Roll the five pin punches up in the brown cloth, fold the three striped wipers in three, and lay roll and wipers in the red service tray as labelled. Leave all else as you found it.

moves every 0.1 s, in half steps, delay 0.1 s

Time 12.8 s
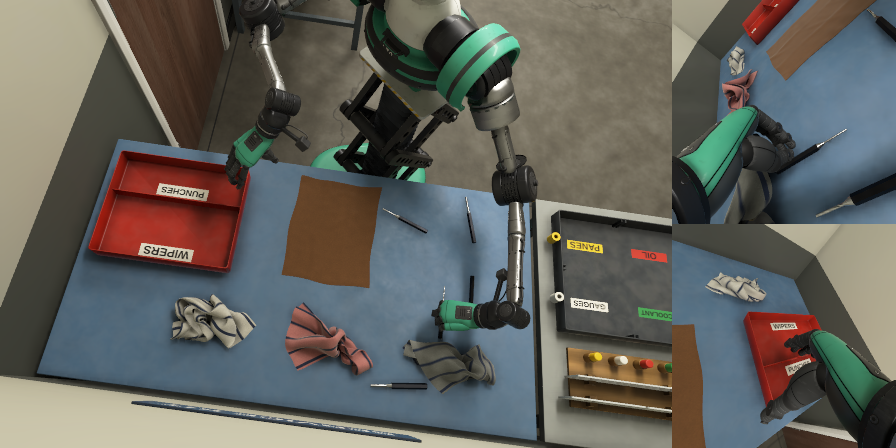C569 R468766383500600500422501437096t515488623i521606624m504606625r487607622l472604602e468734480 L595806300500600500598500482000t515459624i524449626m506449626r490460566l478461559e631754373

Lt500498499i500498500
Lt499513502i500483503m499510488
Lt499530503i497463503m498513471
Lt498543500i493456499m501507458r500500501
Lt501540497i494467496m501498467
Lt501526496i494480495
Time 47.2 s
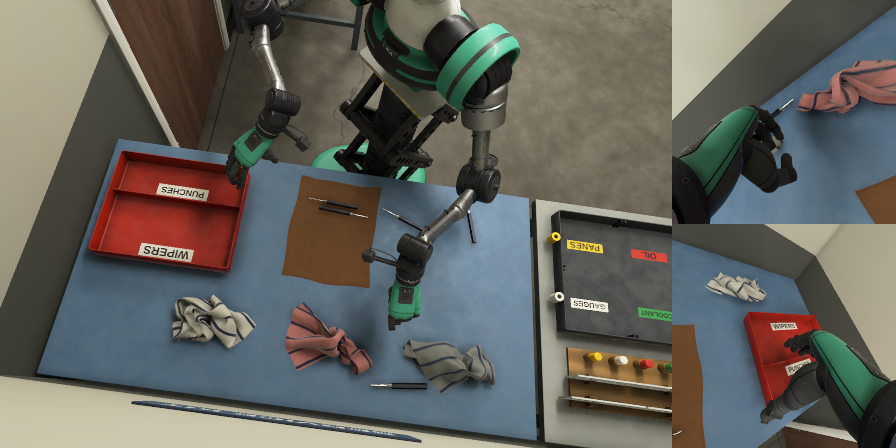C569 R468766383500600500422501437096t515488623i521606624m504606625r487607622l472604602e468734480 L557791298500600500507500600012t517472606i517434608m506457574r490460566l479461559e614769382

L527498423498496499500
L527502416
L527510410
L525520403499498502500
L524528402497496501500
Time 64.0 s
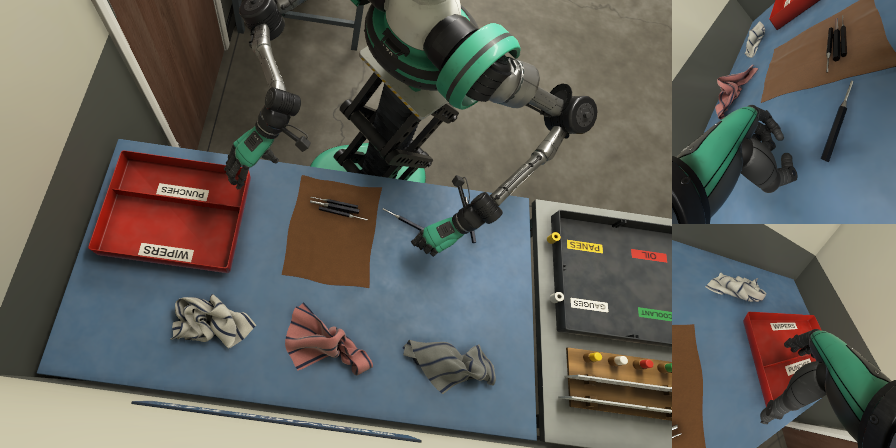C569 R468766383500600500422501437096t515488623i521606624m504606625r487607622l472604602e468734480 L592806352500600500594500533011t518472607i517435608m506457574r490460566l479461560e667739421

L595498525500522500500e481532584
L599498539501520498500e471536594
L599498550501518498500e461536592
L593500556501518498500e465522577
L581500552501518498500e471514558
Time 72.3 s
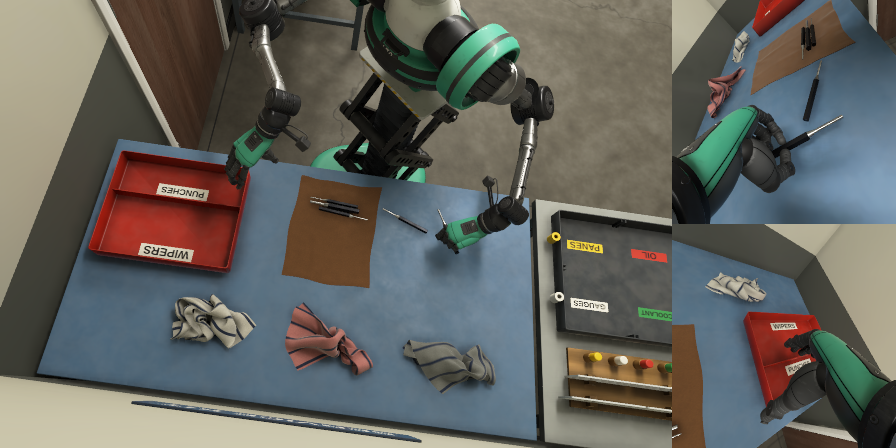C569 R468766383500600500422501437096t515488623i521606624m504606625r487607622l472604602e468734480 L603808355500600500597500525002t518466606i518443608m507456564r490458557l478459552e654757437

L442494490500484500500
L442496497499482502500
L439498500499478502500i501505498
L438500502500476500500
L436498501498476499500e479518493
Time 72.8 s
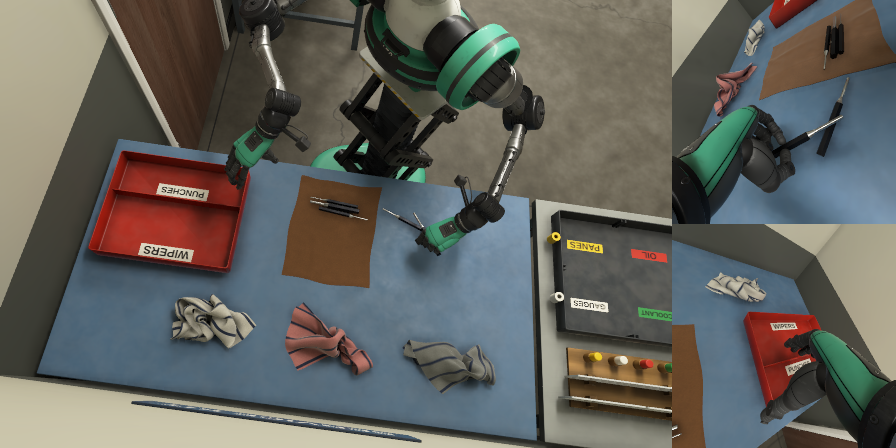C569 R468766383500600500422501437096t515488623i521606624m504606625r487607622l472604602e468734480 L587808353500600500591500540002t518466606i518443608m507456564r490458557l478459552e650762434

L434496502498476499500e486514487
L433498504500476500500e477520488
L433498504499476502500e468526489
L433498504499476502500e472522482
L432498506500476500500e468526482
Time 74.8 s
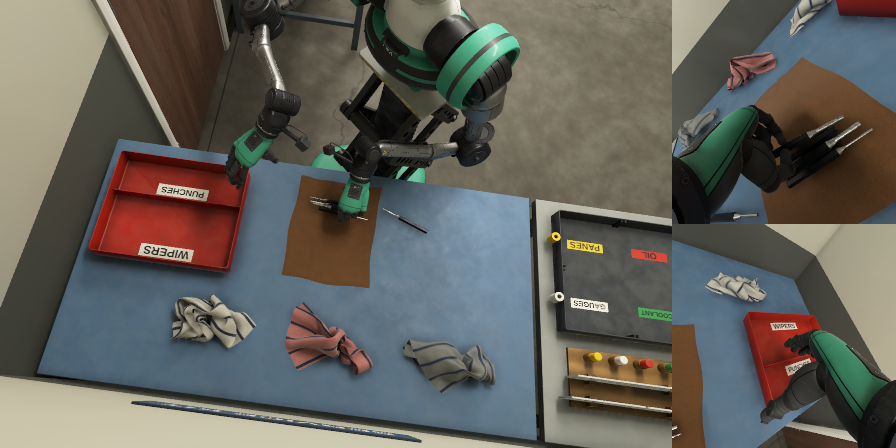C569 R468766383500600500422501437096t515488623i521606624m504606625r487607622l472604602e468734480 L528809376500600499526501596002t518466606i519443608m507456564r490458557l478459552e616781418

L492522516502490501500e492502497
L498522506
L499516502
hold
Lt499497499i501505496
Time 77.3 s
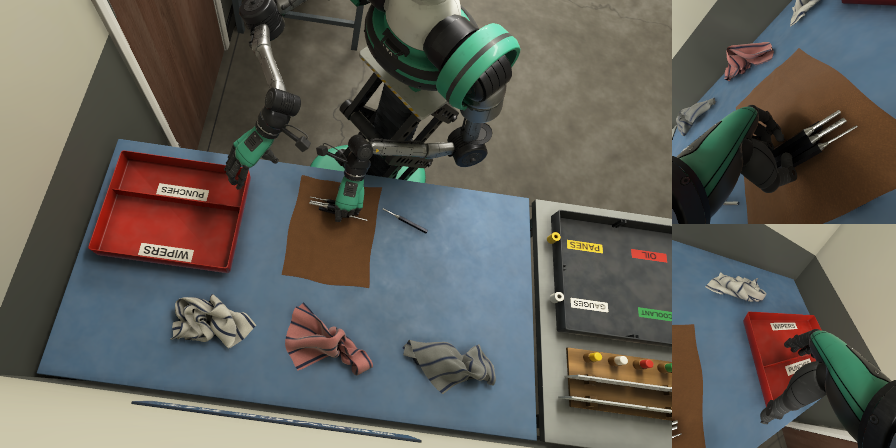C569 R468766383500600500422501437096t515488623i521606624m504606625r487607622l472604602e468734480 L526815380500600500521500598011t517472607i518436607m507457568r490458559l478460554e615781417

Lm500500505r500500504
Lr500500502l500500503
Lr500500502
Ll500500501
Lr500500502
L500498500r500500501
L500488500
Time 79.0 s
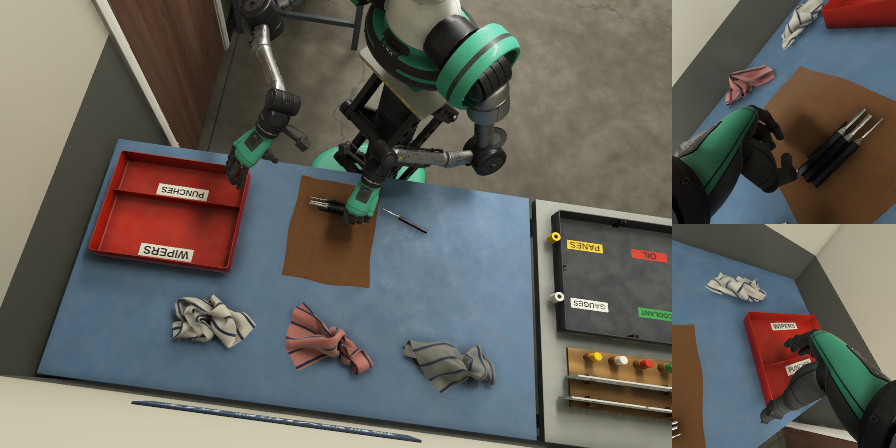C569 R468766383500600500422501437096t515488623i521606624m504606625r487607622l472604602e468734480 L534802370500600500547500588011t517472607i518434608m507457574r490460566l478461559e625777409

L523496470500512500500
L512498485500506500500
hold
L500500500
hold
hold
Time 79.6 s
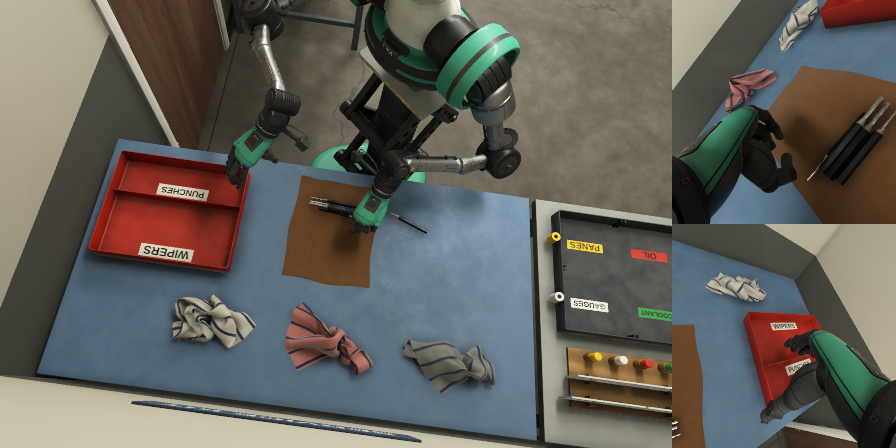C569 R468766383500600500422501437096t515488623i521606624m504606625r487607622l472604602e468734480 L538802364500600500553500585012t517472607i518434608m507457574r490460566l478461559e632773404

B500498506
B499494516
B498489529
B498485541
B498481552
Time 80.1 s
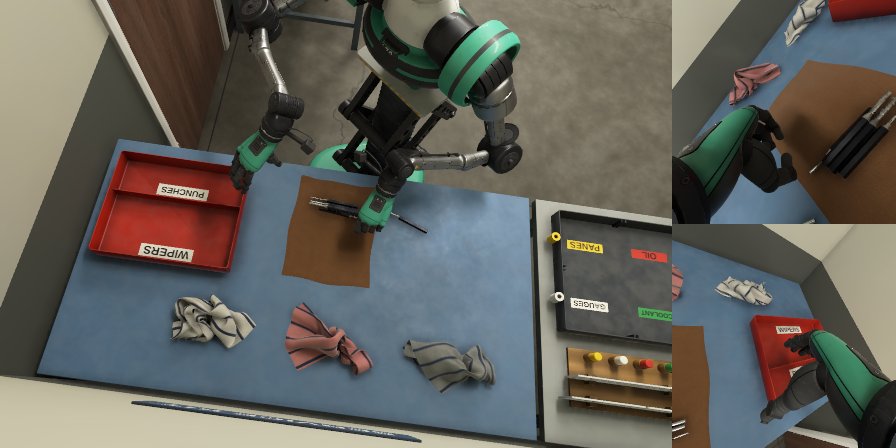C569 R471766379500600501426501433096t515488623i521606624m504606625r487607622l472604602e466734478 L543802365500600500548500588012t517472607i518434608m507457574r490460566l478461559e634773409

B498477561
B497474568
B497472574
B497471579
B498470582
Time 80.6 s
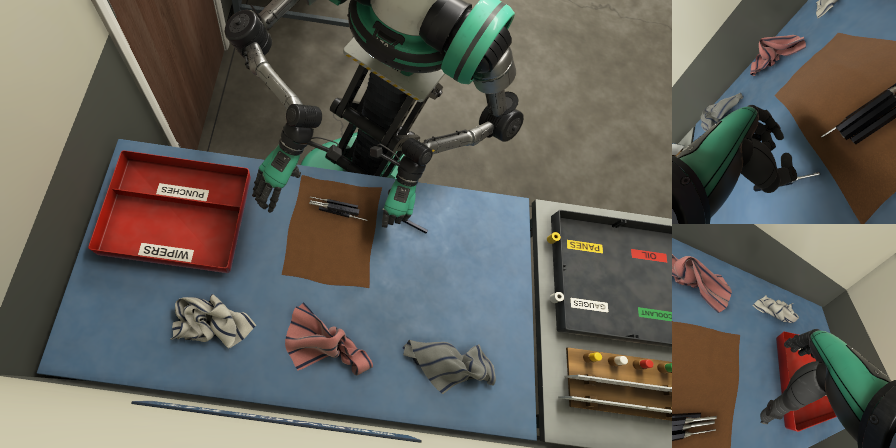C569 R487766369500600501444501417096t515488623i521606624m504606625r487607622l472604602e460734464 L560802372500600500526500596012t517472607i518434608m507457574r490460566l478461559e638773435

B498470582
B498470580
B497471577
B497473572
B497476565
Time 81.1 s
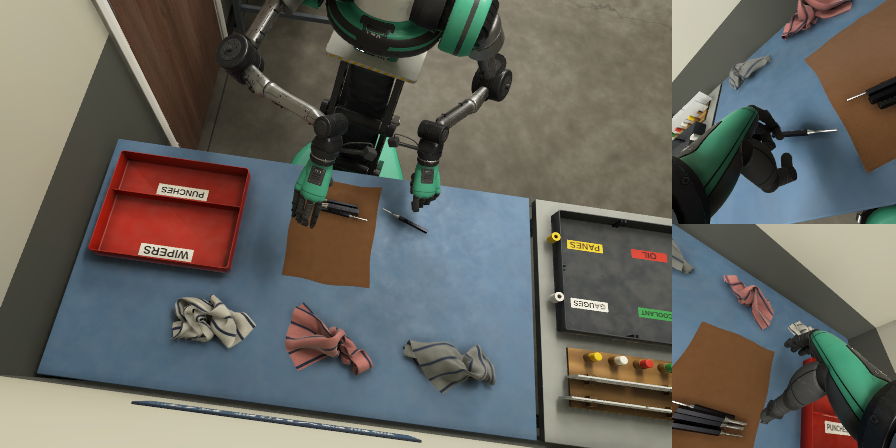C569 R509766362500600501470501405096t515488623i521606624m504606625r487607622l472604602e456734445 L579802386500600500498500600012t517472607i518434608m507457574r490460566l478461559e636773468

B498480556
B498483546
B499487536
B499491524
B499496511
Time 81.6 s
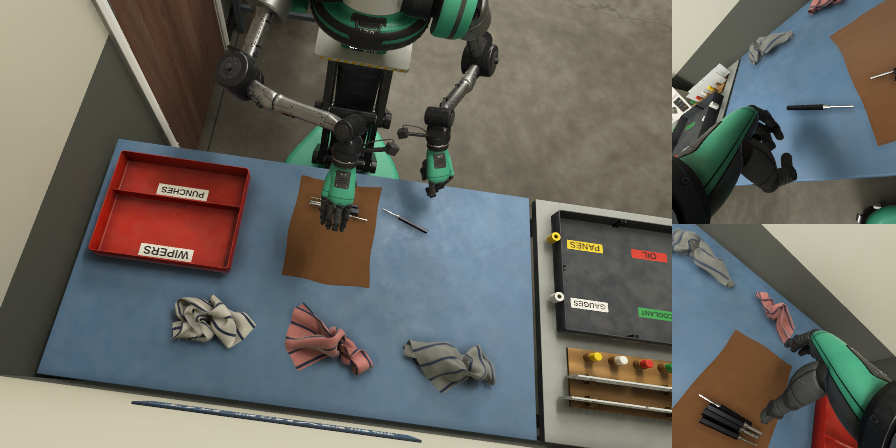C569 R524766361500600501487501401096t515488623i521606624m504606625r487607622l472604602e457734432 L588802396500600500480500598012t517472607i518434608m507457574r490460566l478461559e629773489

hold
hold
hold
hold
hold
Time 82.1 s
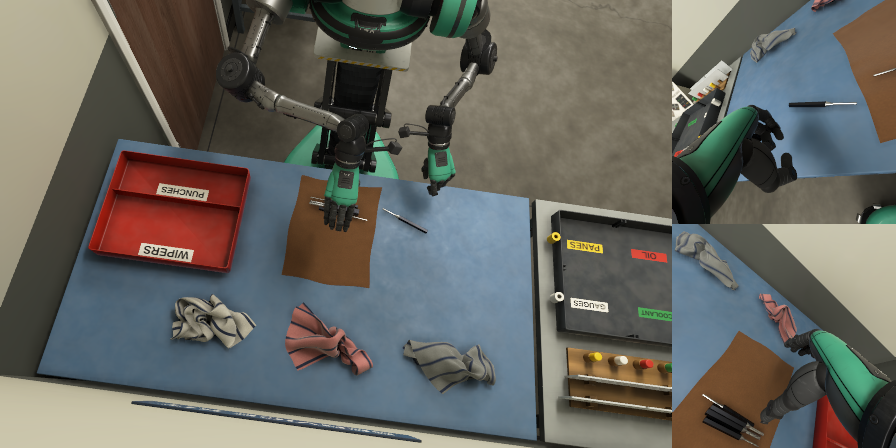C569 R525766361500600501488501401096t515488623i521606624m504606625r487607622l472604602e457734431 L588802397500600500479500598012t517472607i518434608m507457574r490460566l478461559e628773491

R489500507t500501500i500499500m500499500r500499500 L498498495500504500500
R476500515500498500500t500502501i500498501m500497500r500497500l500498501 L496498486500510500500t500501500
R457502527500496500500t500507502i500495501m500496500 L492500474500518500500
R439504536500494500500t500504501m500498500r500498500 L487500466500524500500
R430508543500494500500t500504501i500498501r500497500l500498501 L484500461500528500500
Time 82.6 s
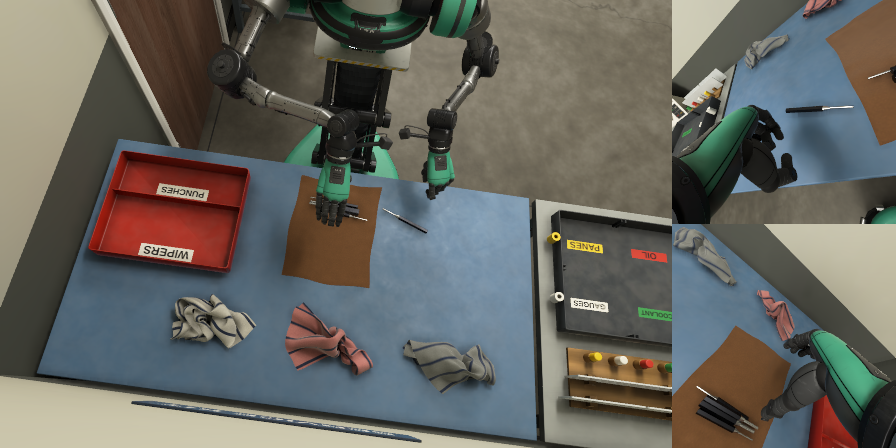C569 R517766366500600500490500401093t515493625i521600625m504603625r488604622l472602603e448735436 L587802392500600500491500600012t517472607i518434608m507457574r490460566l478461559e629773486

R427510544500494500500t500508501i500497501m500499500r500495500l500496502 L485500459500530500500
R429514545500494500500t500502500i500497500m500495500l500499501 L486500461500530500500
R432518544502494501500t500502499i500497499r500495500l500499501 L487500464498530499500
R432520544502494501500t500500499i500498499m500495500e441502566 L488502466497532501500
R434522543500494500500t500502500i500499500m500499500r500495500l501496502 L488502468500532500500
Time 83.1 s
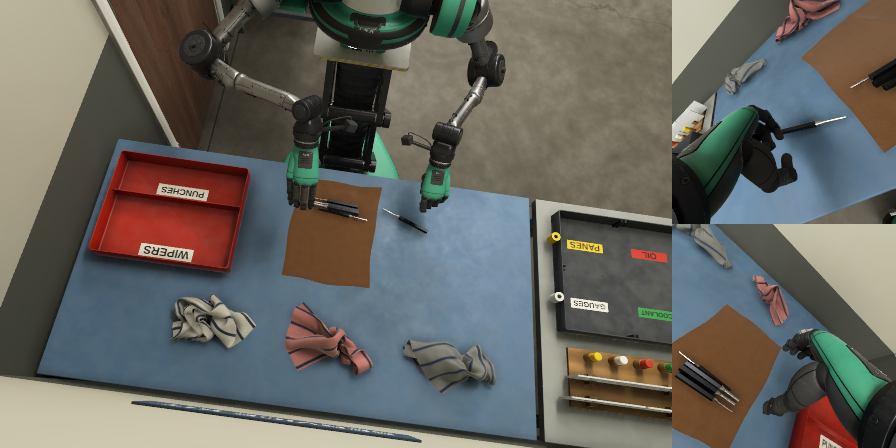C569 R498770377500600500495500400084t515498624i521597625m504598625r488597622l472600605e430735451 L583803382500600500518500598012t517472607i518434608m507457574r490460566l478461559e633771476

R436524543500494500500t500514501i500493501m500495500l501494503 L487504470500530500500
R437524541500494500500t500505500i500495500r500496500l500497501 L489504471500530500500
R439528542501494498500m500495500r500496500l500496502 L490504473499530502500
R441530543501494498500t500500499i500498499m500495500r500495500l500496502 L491504478499530502500
R442532543502494501500t500503500i500496500m500495500r500495500l500493502 L490510480500520500500
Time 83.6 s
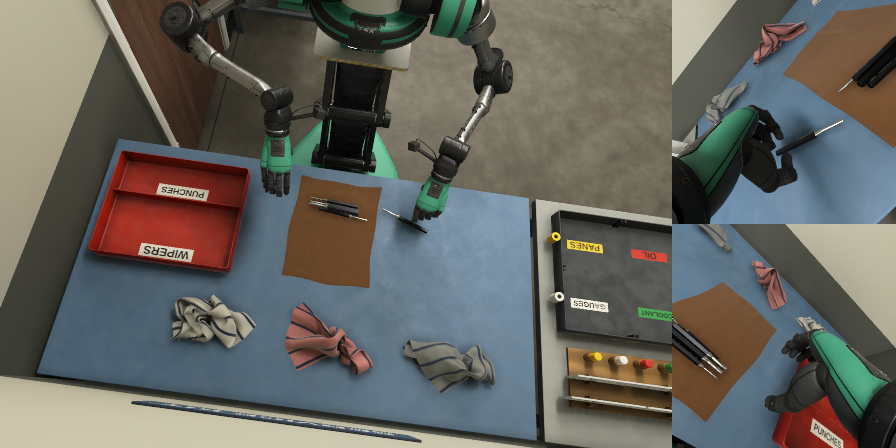C569 R483776387501600500500500400072t515504625i521591625m504592625r488591622l472594607e419732466 L581804375500600500542500591012t517472607i518434608m507457574r490460566l478461559e635768468

R445536542502494501500t500504500i500495500m500493500r500495500l500492501 L492516480498510499500
R448544539500496500500t500504500i500494500r500495500l500496500 L491524484
R453548537500496500500t500504500i500495500m500495500r500495500 L492530487
R467540529t500504500i500495500m500495500r500495500l500497500 L495524490
R479526518500498500500t500504500i500496500m500495500 L498516493
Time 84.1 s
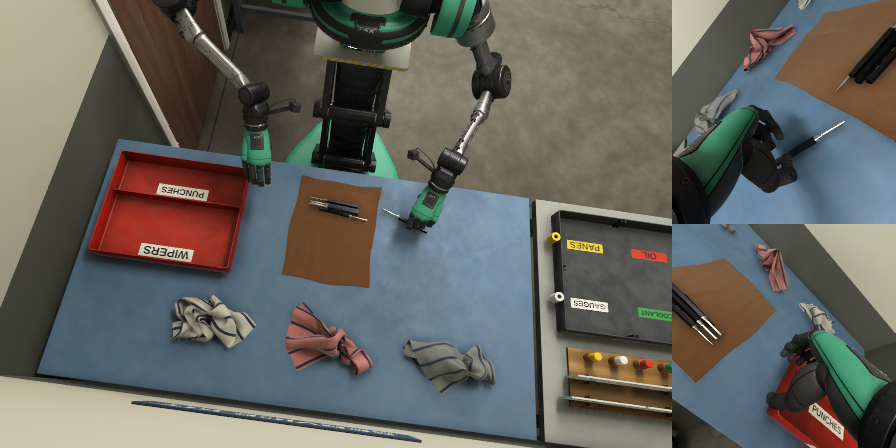C569 R470787397500600500505500400058t515510624i521583625m504584625r488583622l473585609e412725483 L578810371500600500548500588012t517472607i518434608m507457574r490460566l478461559e633768464

R491512507i500498500m500499500
Rt500513499i500493500m500497500
Rt500501500i500499500m500499500
hold
L500500500
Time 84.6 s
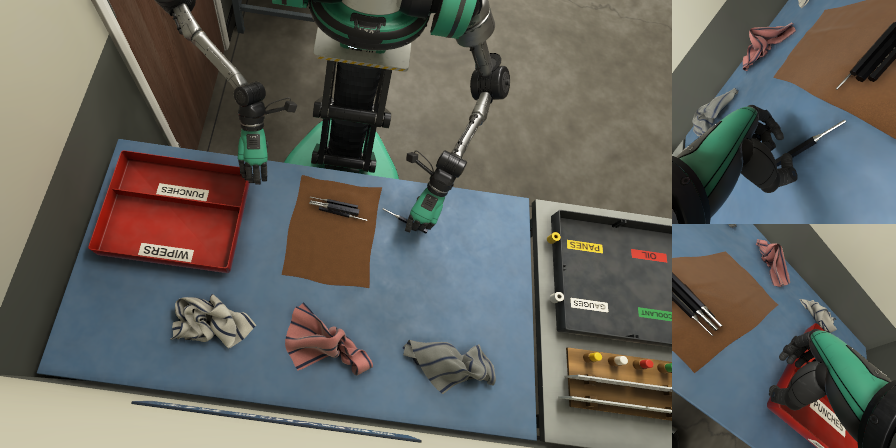C569 R468789399500600500506500400045t515518624i521578625m504579625r488580622l473582610e412724486 L578811370500600499548500588012t517472607i518434608m507457574r490460566l478461559e632769464

L500504500502500501500
L500510500
L500518500
L502524501
L500528500500498500500
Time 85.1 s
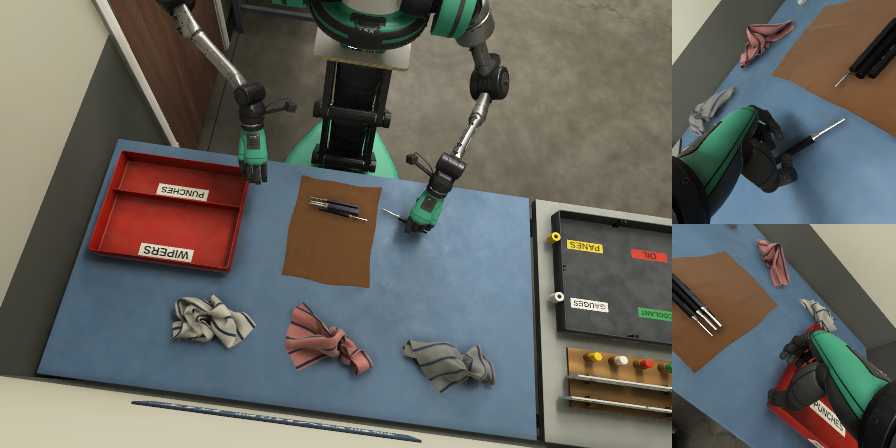C569 R468789398500600500505500400050t515514624i521579625m504579625r488580622l473582610e412724486 L578814370500600500548500588012t517472607i518434608m507457574r490460566l478461559e632769464

L500528500
L500520500
L500512500
L500506500
hold
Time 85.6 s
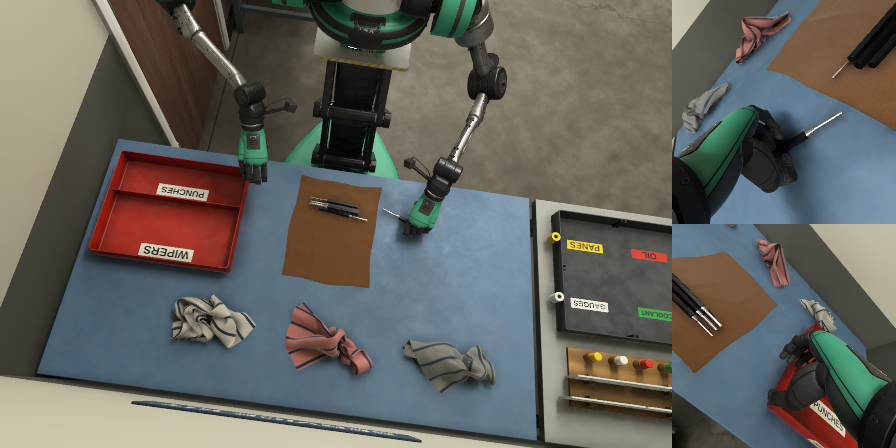C569 R468789398500600500505500400050t515514624i521579625m504579625r488580622l473582610e412724486 L578819371500600500547499588012t517472607i518434608m507457574r490460566l478461559e631770465

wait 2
L500500500
hold
L500502500
L500502500
L500504500
hold
L500502500
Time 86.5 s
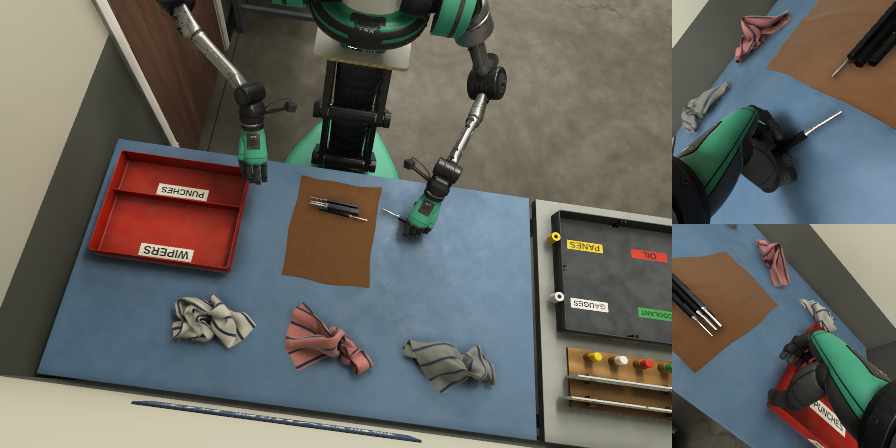C569 R468789398500600500505500400050t515514624i521579625m504579625r488580622l473582610e412724486 L578820370500600500547500588012t517472607i518434608m507457574r490460566l478461559e630770465

L500502500
hold
L499504502
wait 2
L502502501t500495500i500504501
hold
Li500505500
Li500505500
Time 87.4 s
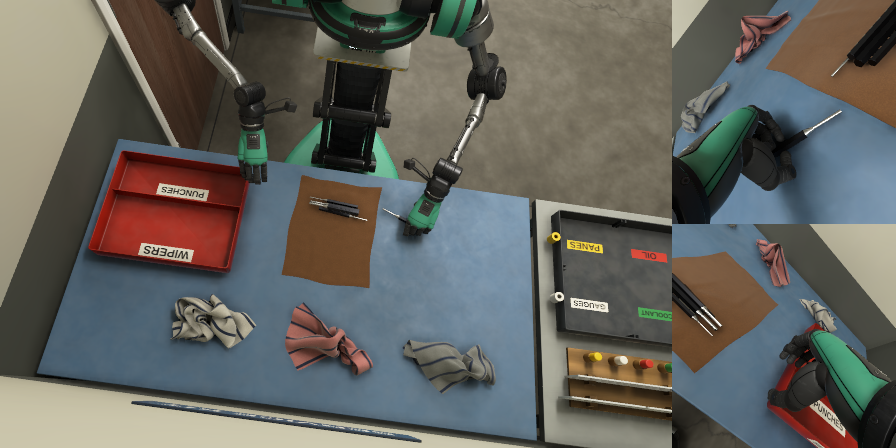C569 R468789398500600500505500400050t515514624i521579625m504579625r488580622l473582610e412724486 L578820370500600500547500588006t517468606i518438608m507457574r490460566l478461559e630770465

Lt500499500i500505500
Lt500501500i500504500
Li500501500
Lt500498499i500502499m500500499r500500499l501500499
Lt501497498m500500497r500500497l501500497
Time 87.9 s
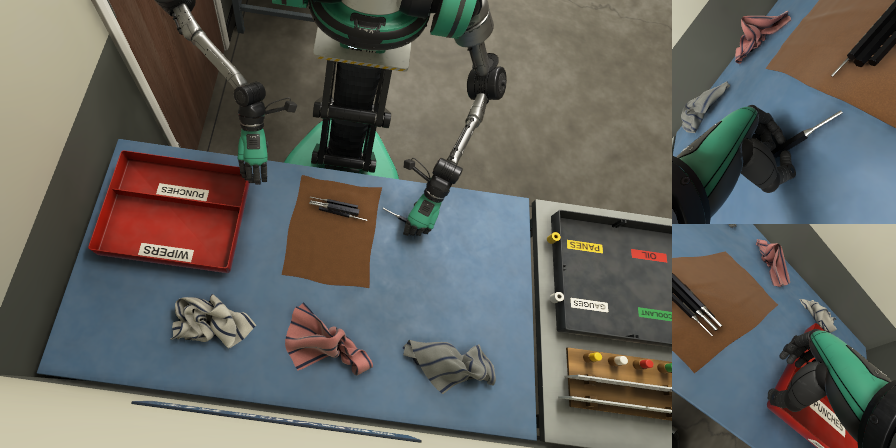C569 R468789398500600500505500400050t515514624i521579625m504579625r488580622l473582610e412724486 L578820370500600500547500588004t517468606i518442607m507457574r490460566l479461559e630770465

Lt501496498i501503499
Lm500500497r500500497l501500497
Lt500497499i501504499m500500497r500500497
Li500504499m500500497l500500498
Lm500500497r500500497l500499498
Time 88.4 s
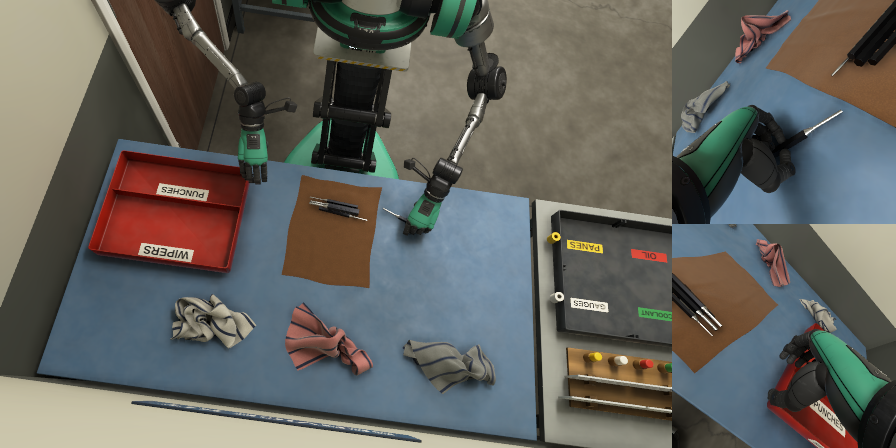C569 R468789398500600500505500400050t515514624i521579625m504579625r488580622l473582610e412724486 L579820370500600500547500588002t518466606i519442607m507457569r490460561l479461555e630770465

Lm500500497
hold
Lm500499498r500499498l500499499
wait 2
L500494500r500498499
L500488500
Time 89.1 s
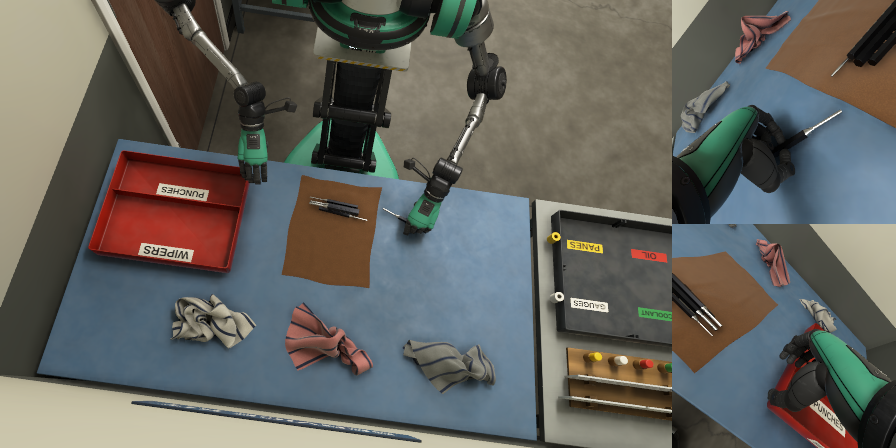C569 R468789399500600500505500400050t515514624i521579625m504579625r488580622l473582610e412724486 L579820370500600500547500588002t518466606i518442607m507456565r490459558l478459553e630770465

L500480500
L500478500
L500478500t500497499i501504498
L500478500
L500478500
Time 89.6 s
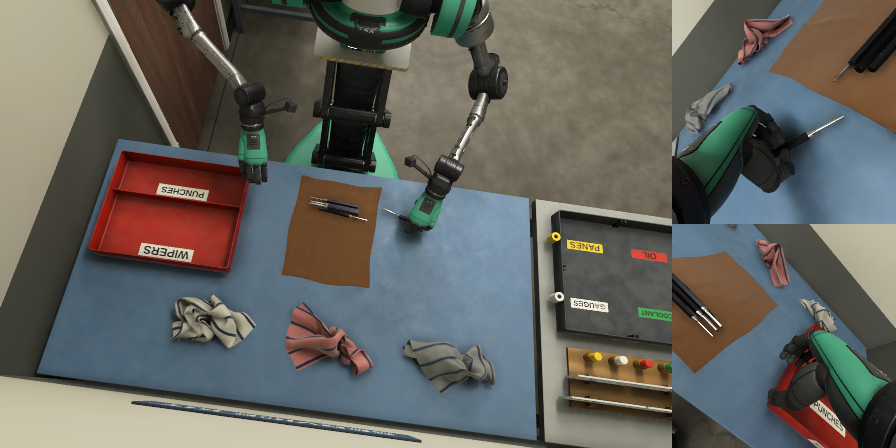C569 R468789398500600500505500400050t515514624i521579625m504579625r488580622l473582610e412724486 L578816371500600500547500588002t518466606i519443608m507456565r490457557l478459552e632770464

L500480500
L500488500
hold
hold
L490496503
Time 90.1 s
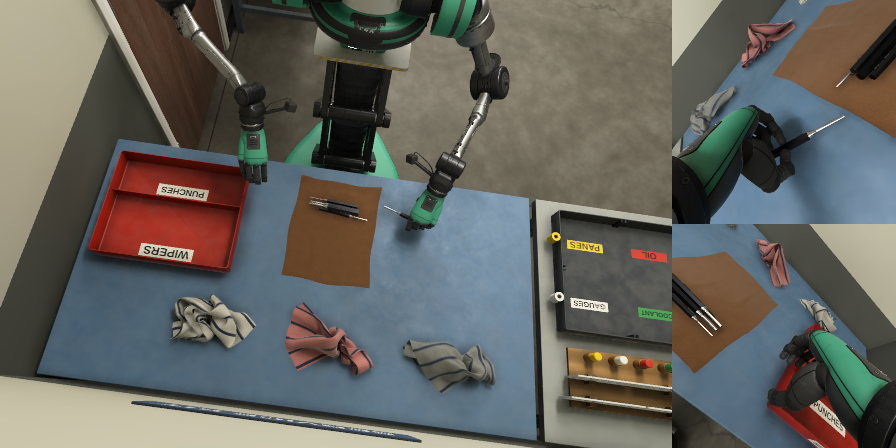C569 R468789398500600500505500400050t515514624i521579625m504579625r488580622l473582610e412724486 L579813370500600500547500588002t518466606i519443608m507456565r490457557l478459552e632769464

L481492506500498500500
L465488509500494500500
L453486513500492500500
L442484516500492500500
L439484517500490500500
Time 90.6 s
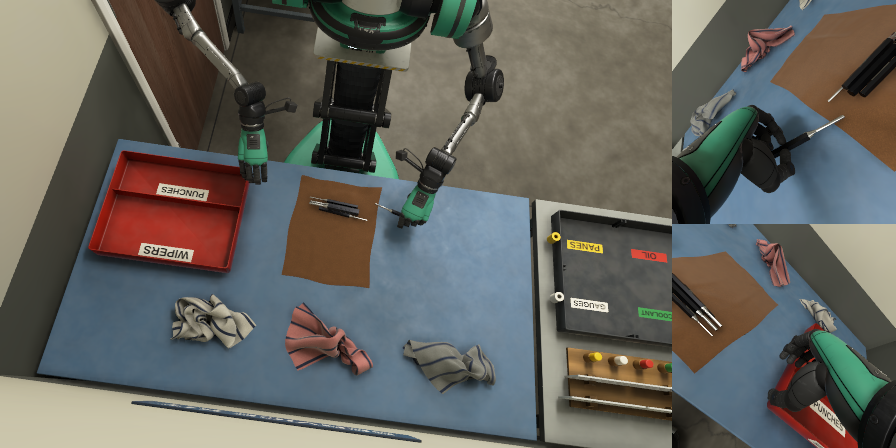C569 R468789398500600500505500400050t515514624i521579625m504579625r488580622l473582610e412724486 L569810373500600500543500590002t518466606i519443608m507456565r490457557l478459552e627772463

L438486514500490500500
L437490516500490500500
L437492516500490500500
L439494517499490502500
L437498516499490502500
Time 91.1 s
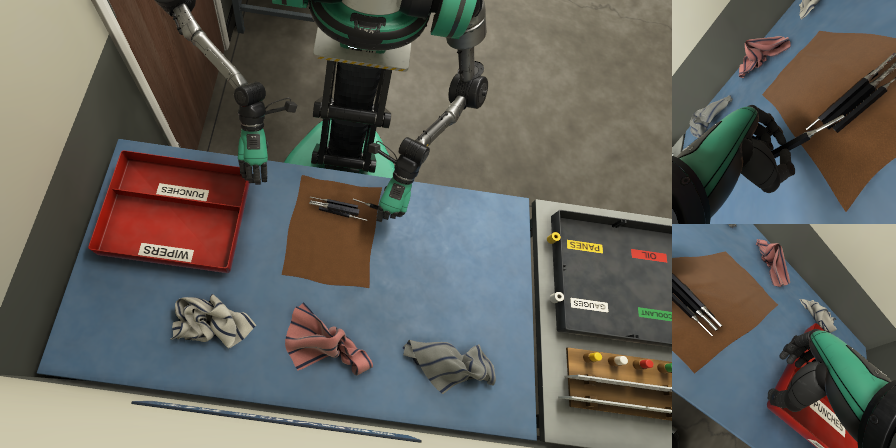C569 R468789398500600500505500400050t515514624i521579625m504579625r488580622l473582610e412724486 L554807376500600500535500594002t518466606i519443608m507456565r490457557l478459552e618776462

L435500517500490500500
L432502519500490500500
L432502519500490500500
L433504517500490500500e454506492
L437506516500490500500e469498479
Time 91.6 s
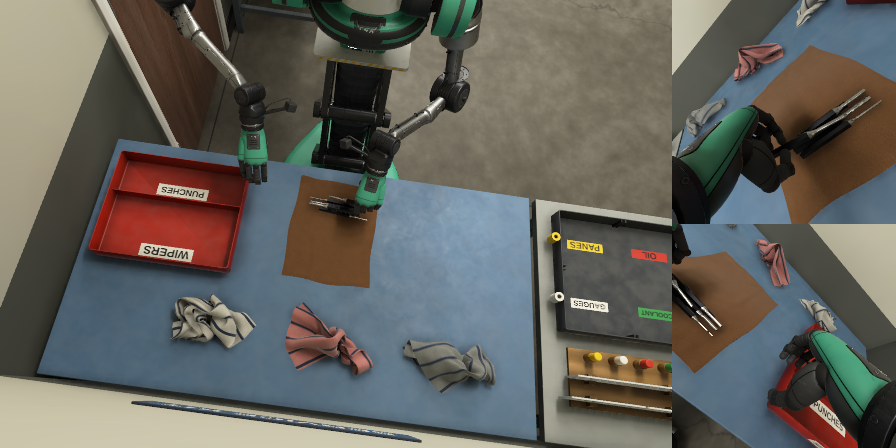C569 R468789398500600500505500400050t515514624i521579625m504579625r488580622l473582610e412724486 L537808381500600500527500596002t518466606i519443608m507456565r490457557l478459552e605779461

L447510513500492500500e484492473
L460514511500494500500e491492476
L474518508500496500500e495496485
L485520505
L495512502
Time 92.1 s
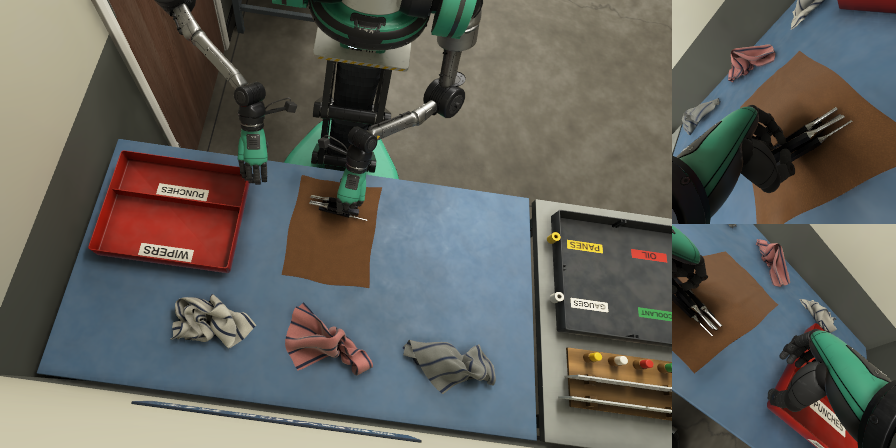C569 R468790398500600500505500400050t515514624i521579625m504579625r488580622l473582610e412724486 L526812383500600500521500598002t518466606i519443608m507456565r490457557l478459552e600778456

hold
hold
hold
L500500500
L499502497500498500500
L499504497e502498494
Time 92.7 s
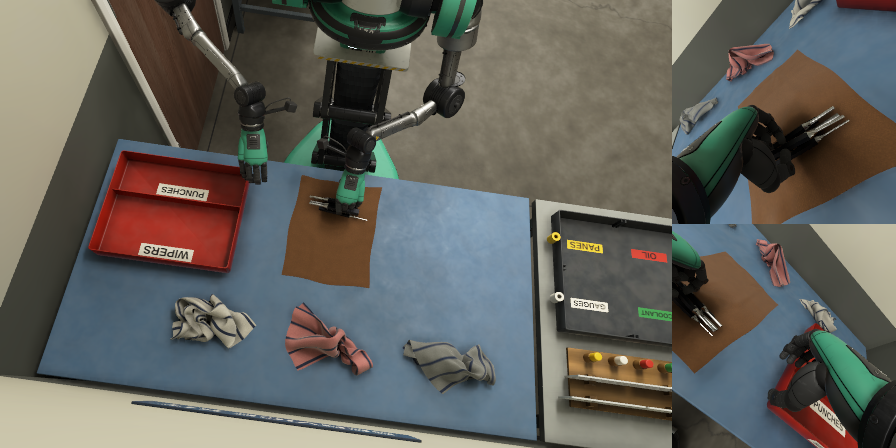C569 R468789398500600500505500400050t515514624i521579625m504579625r488580622l473582610e412724486 L526813384500600500521500598002t518466606i519443608m507456565r490457557l478459552e600778456

L501504498e508496490
Le507496492
L500500500
hold
hold
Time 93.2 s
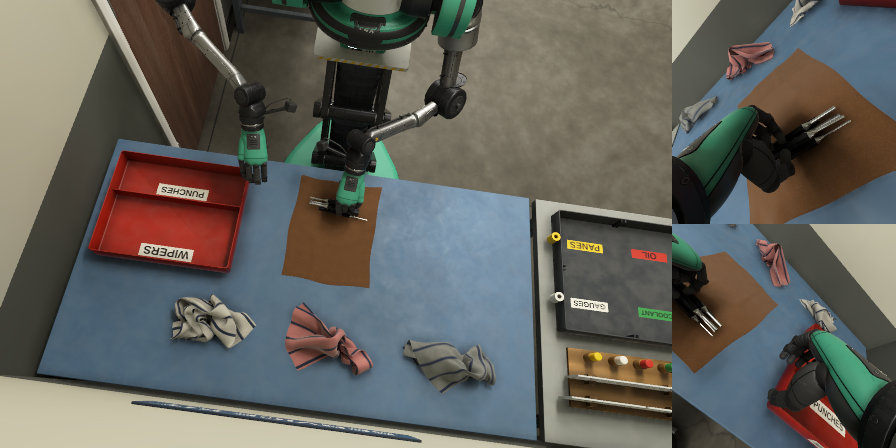C569 R468789398500600500505500400050t515514624i521579625m504579625r488580622l473582610e412724486 L526814383500600500520500598002t518466606i519443608m507456565r490457557l478459552e600778455

Lt500498500i500502499
Lt499500500i500501500
Lt500501500i500499500
Lt500502500i500498500
Lt501503501i500497500
Lt500504500i499495500m500500502r500501502l500501501
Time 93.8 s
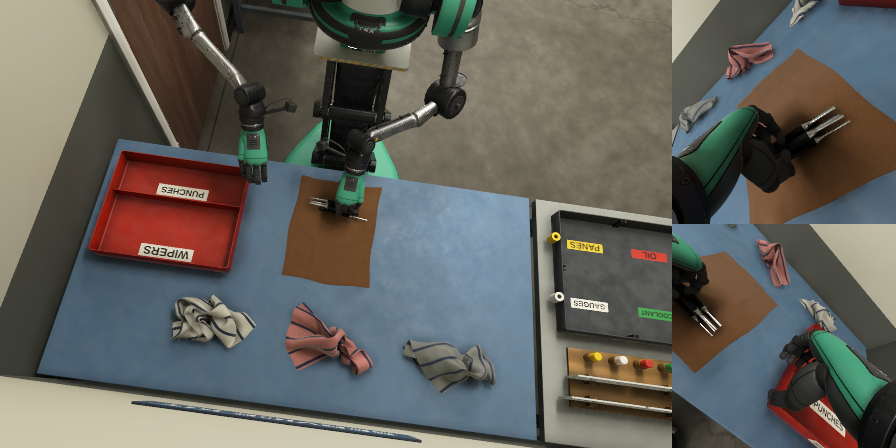C569 R468789398500600500505500400050t515514624i521579625m504579625r488580622l473582610e412724486 L526814383500600500520500598004t518467607i519442608m507456565r490457557l478459552e600778455

Lt500502500m500501505r500502504l500500503
Lm500500506r500501504l500501503
Li500499500m500500506r500500504l500500503
Lr500499503l500500503
Lr500500502
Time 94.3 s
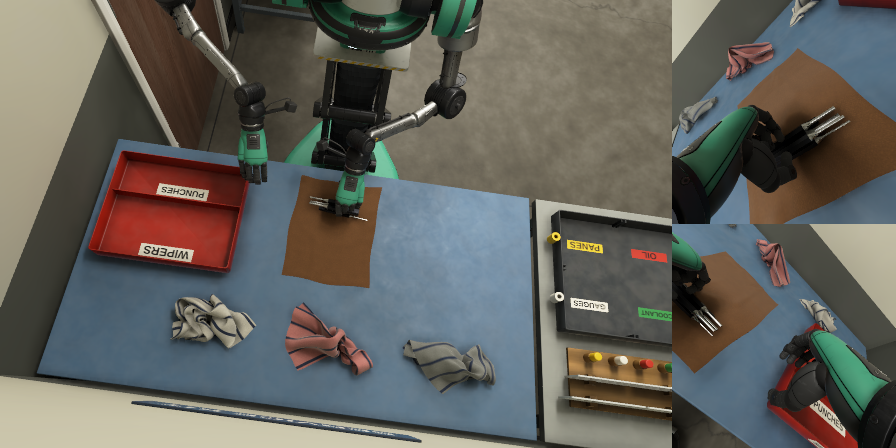C569 R468789398500600500505500400050t515514624i521579625m504579625r488580622l473582610e412724486 L526814383500600500520500598009t518470607i518437608m507456571r490459562l478460556e600778455

Lm499500502r500500502
Ll501500501
L500492500t500501500i500499500m500500501r500501501
L502480501r500501501l500501501
L506466502t499503500i499496500l500501501
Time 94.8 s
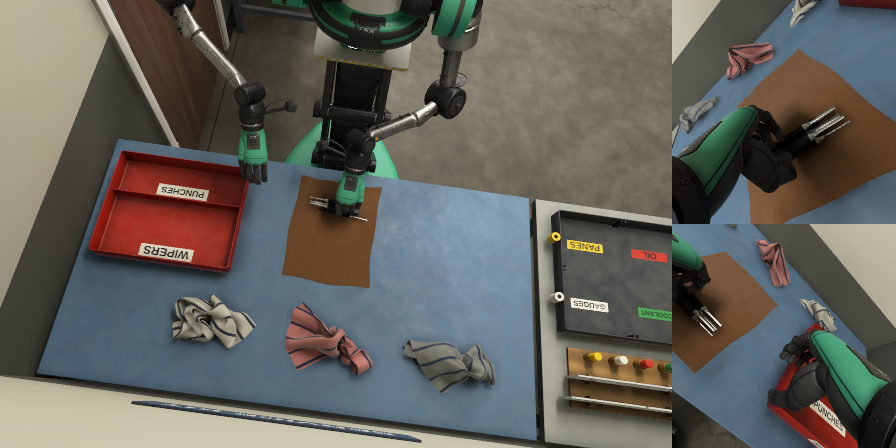C569 R468789398500600500505500400050t515514624i521579625m504579625r488580622l473582610e412724486 L526813383500600500520500598010t518471607i518436608m506456574r490459565l479460559e600778455

L513460505r500500501
L528458510500502500500t499504500i499495500
L548462519500504500500t500504500i500496500
L568470530500506500500t500504500i500496500
L584478540500506500500t500504500i500496500
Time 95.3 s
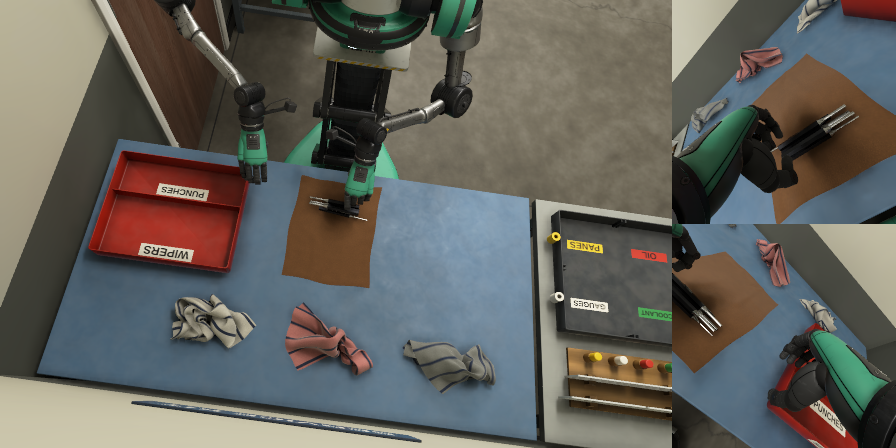C569 R468790398500600500505500400050t515514624i521579625m504579625r488580622l473582610e412724486 L533803386500600500522500598018t517476607i517430608m506456574r490459566l479461559e605777456

L580488538501506498500t499504500i499496500
L563494531
L538498518e543488517
L516500508
hold
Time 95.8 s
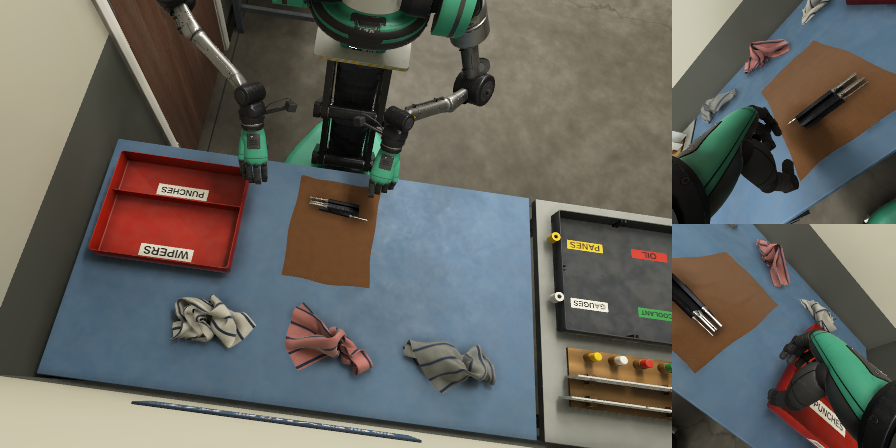C569 R468789399500600500505500400050t515514624i521579625m504579625r488580622l473582610e412724486 L549801394500600500525500597025t516481607i516425608m506456574r490459566l479461559e623774464

hold
hold
Lt501501501i500499502
Lt501505508i499493510
Lt502515515i498482515
Lt499524515i499476513
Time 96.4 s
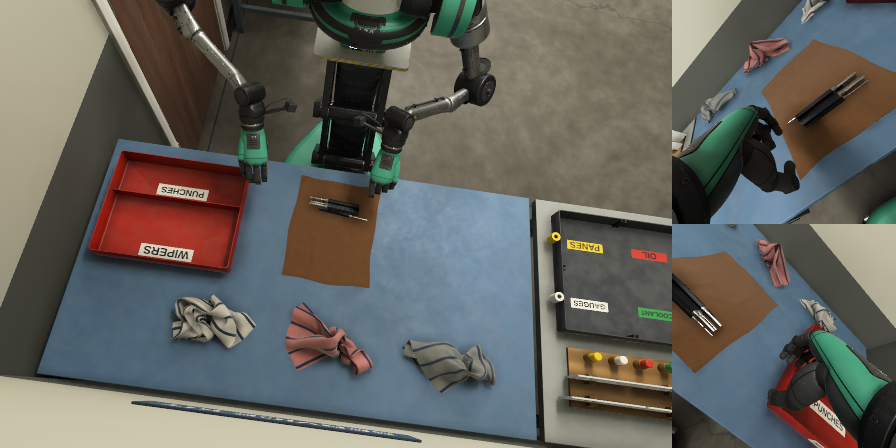C569 R468789398500600500505500400050t515514624i521579625m504579625r488580622l473582610e412724486 L549801394500600500525500597031t517484612i515420616m506456574r490459566l479461559e623774464

Lt498524508i500482506
Lt499515501
Lt499506499i501495499
Lt499503499
hold
hold
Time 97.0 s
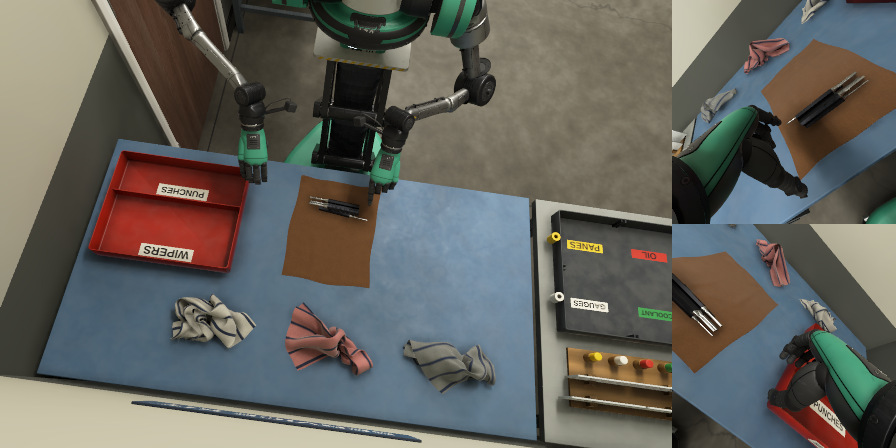C569 R468789398500600500505500400050t515514624i521579625m504579625r488580622l473582610e412724486 L549801394500600500525500597071t515511623i515396624m506456574r490459566l479461559e623774464

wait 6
R506500500r500499500 L500500500500502500500t500498501i500501500
R516502502t500503500i500497500m500497500r500497500l500499500 L497500501t500492502i500503501
R531504502500498500500t500504500i500498500m500499500l500497500 L497500501500504500500i500505501
R543508504500496500500t500512498i500494499m500497499r500496500l500495500 L497500503500506500500i500502500
R549512505500496500500t500503500i500497500m500497500l500498500 L497502503500506500500t500494501i500505501m500500497r500500497l500500498
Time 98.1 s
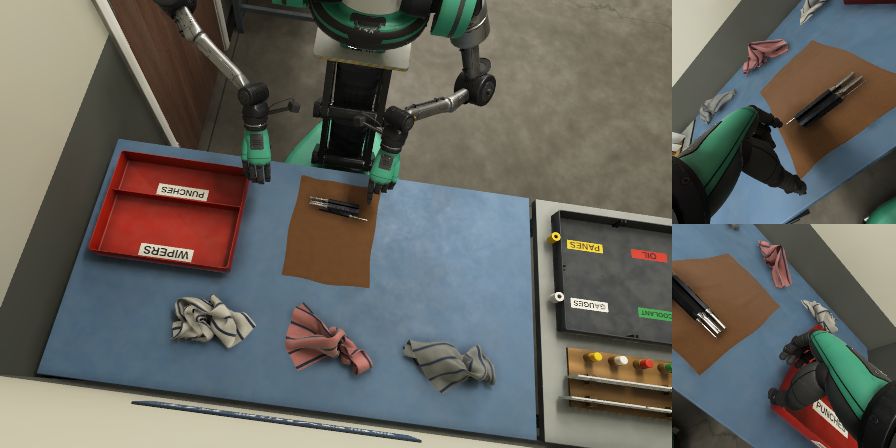C569 R473790399500600500506500400045t515517624i521577625m504578625r488578622l473580610e413727483 L548801394500600500527500596061t515505625i515403626m506456574r490459566l479461559e623774464

R549514505500496500500t500506499i500496500m500497500r500496500l500496500 L497504503500506500500t500497500i500498499m499500500r499500500l501500500
R547516504500496500500t500499501i500500501m500499501r500498500l500499500 L497506503500508500500t500493499i499502498m500500501l500500501
R547518504500496500500t500502500i500496500m500495500r500495500l500497500 L497506503499508502500t500492499i499502498r500500502
R547520504500496500500t500500501i500499500m500499500l500496500 L499506502499506502500t500491499
R545520503500496500500t501510498i500494499m500497499 L500506500500506500500t500489500i500506499
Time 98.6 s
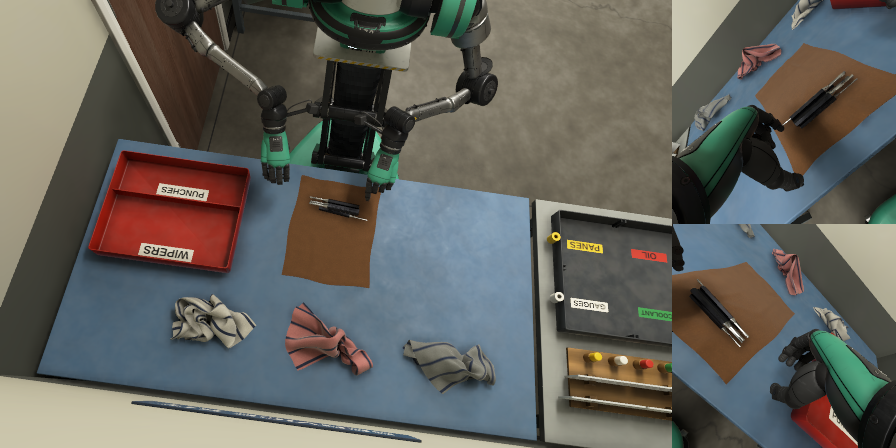C569 R484794400500600500510500400036t515523624i521573626m504574625r488573622l472576610e416733478 L547802395500600500533500595049t515497624i515409626m506456574r490459566l478461560e624774464

R544522503500496500500t500501500i500499500m500499500 L500508500t500488500i500511500
R544526503t500508498i500495499m500496499 L498510499500504500500t500489500i500511500
R545530503t499496501i500500501m500499500 L500514500t500491500i500512500
R544532503t500501500i500499500 L500516500t500501500i500502500
R537534502t500495501i500502500m500500501 L502520501t500496499i501506499m500500497r500500497l501500498
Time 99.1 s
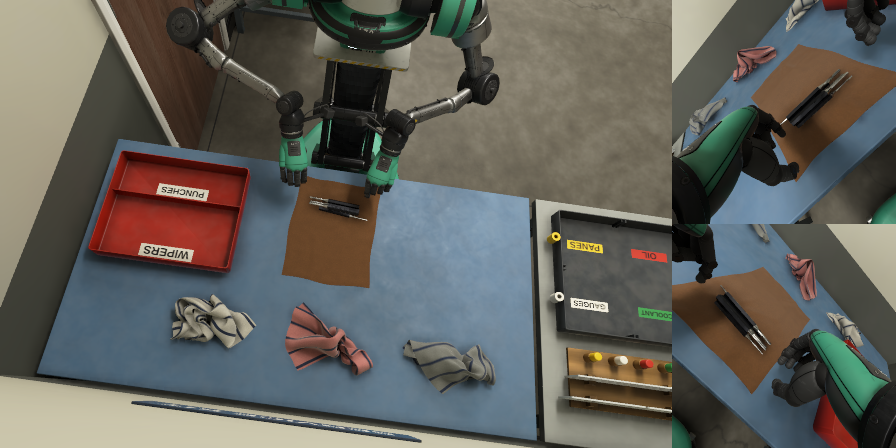C569 R496800401500600500512500401024t515529623i521567625m504570625r488570622l472572610e421742472 L547805395500600500536500593026t515481624i515423626m506456574r490459566l478461560e625773465

R527538503i500501500 L500522500t500499500i500505500m499500500r500501500l501500500
R516542502e514516490 L500528500t500497500m500500501
R511542500e505490474 L498530499t500497500i500503500r500500501l500500501
R505532498e497464459 L500526500i500504499m501500500
R499522497e496456458 L500516500t500499500i500501500m499500500
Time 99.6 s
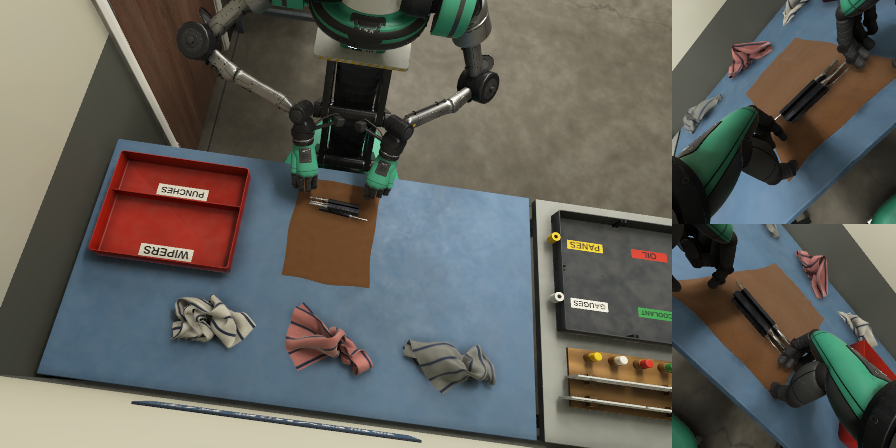C569 R502810401500600500512500401030t515524624i521569625m504570626r488570622l472572610e426746468 L547811395500600500536500593020t515478624i515429625m506456574r490460566l479461560e625774466

Re497468473 L500508500t500499500i500502500m499500500
L499502502t500495499i500506499m500500498r500500498l500500498
Lt500499500i500501500m501500500r499500500l500500499
R499500502 Li500498500m500500501r500500501l500500501
L500500500l500500501
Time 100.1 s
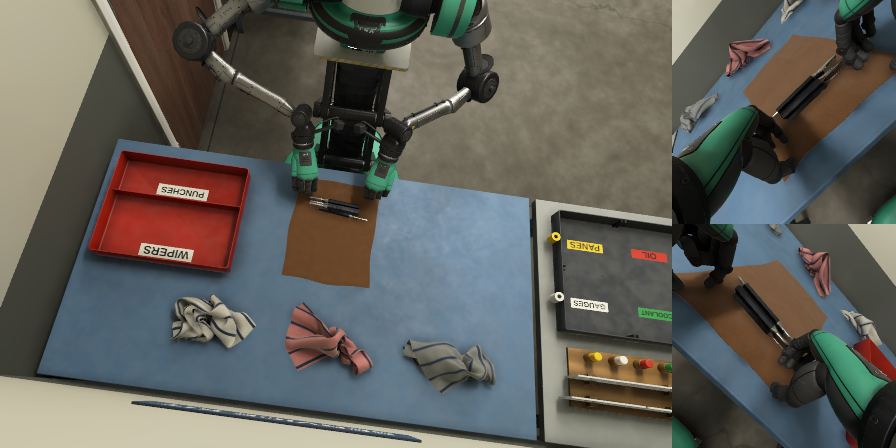C569 R502813401501600500512500401030t515524624i521569625m504570626r488570622l472572610e425740462 L547813395500600500536500593014t515474624i515434625m506457573r490460565l479461559e625774467

R500502500 L500502500
R501504498 L500506500
R508508501 L500508500497498501500
R512510502499500497500 L500508500
R498506499497500501500 L500508500
